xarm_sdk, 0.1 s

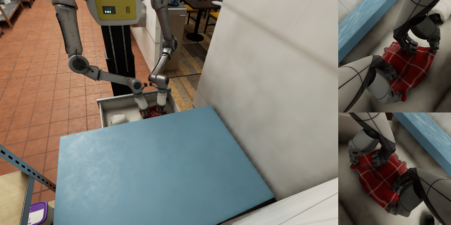R 409 59 726, -23 -7 -97, 93 29 -24, 38, tips 14 23 135, 25 76 135, 6 78 135, -12 79 131. L 410 187 726, -23 8 -97, -92 31 24, 38, tips 14 -23 134, 25 -76 135, 7 -78 135, -12 -79 131. Base. Camera 1196 -134 1642, -59 31 -75, 36 93 10
right.set_servo_cartesian([409.3, 59.1, 726.2, -166.2, -0.2, 107.6])
right.set_gripper_position(313)
right.move_thumb(14.0, 22.9, 134.5)
right.move_index(24.8, 76.4, 135.4)
right.move_middle(6.4, 78.0, 135.0)
right.move_ring(-11.6, 79.2, 131.2)
left.set_servo_cartesian([410.5, 187.2, 725.8, 165.9, 0.3, -108.7])
left.set_gripper_position(310)
left.move_thumb(14.1, -23.1, 133.7)
left.move_index(24.9, -76.2, 135.1)
left.move_middle(6.5, -78.2, 135.0)
left.move_ring(-11.7, -79.1, 131.0)
base.move(0.0, 0.0, 0.0)

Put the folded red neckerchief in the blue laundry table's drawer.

right.set_servo_cartesian([425.8, 57.5, 724.5, -166.1, 0.0, 107.5])
right.set_gripper_position(347)
right.move_index(24.8, 82.5, 136.4)
right.move_middle(6.5, 80.6, 135.8)
right.move_ring(-11.6, 78.8, 131.2)
left.set_servo_cartesian([426.4, 187.1, 725.0, 165.8, 0.4, -108.6])
left.set_gripper_position(340)
left.move_thumb(13.8, -23.2, 133.7)
left.move_index(24.9, -82.2, 136.1)
left.move_middle(6.5, -79.9, 135.1)
base.move(0.1, 0.0, 0.0)
